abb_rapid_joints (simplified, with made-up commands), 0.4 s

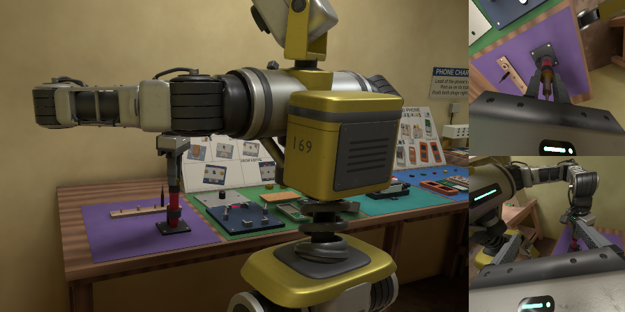R joints 36 35 -16 116 -55 87 -49, 320 -77 326, -35 91 -23, 92 38 8, 110. L joints 84 39 -88 117 -95 91 -57, 373 118 142, 0 0 -100, -72 70 0, 24. Torso joints 424. Base. Camera -528 505 452, 82 -52 -24, -52 -85 5
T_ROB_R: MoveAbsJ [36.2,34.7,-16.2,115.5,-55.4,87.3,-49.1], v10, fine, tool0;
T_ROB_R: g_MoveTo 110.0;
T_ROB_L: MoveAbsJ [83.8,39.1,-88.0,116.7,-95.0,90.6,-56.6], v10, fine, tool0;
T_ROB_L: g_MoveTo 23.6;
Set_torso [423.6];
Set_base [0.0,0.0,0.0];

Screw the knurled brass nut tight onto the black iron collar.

T_ROB_R: MoveAbsJ [35.9,34.7,-16.2,115.5,-55.5,87.3,-49.4], v10, fine, tool0;
T_ROB_L: MoveAbsJ [84.7,39.2,-89.4,116.7,-94.9,89.6,-107.0], v20, fine, tool0;
T_ROB_L: g_MoveTo 0.2;
Set_torso [425.4];
